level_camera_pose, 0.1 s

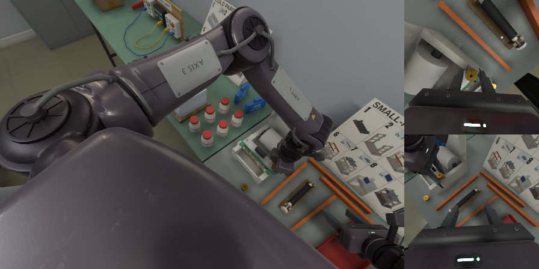R 402 592 59, 2 76 65, 100 1 -3, 61. L 277 672 236, 0 100 0, -30 0 -95, 38. Base. Camera 766, 0 87 49, 100 0 0
R601648265502576565600501497061 L569668309500600500470500405038 B500500500

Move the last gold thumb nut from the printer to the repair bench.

L569668309500600500428500431038
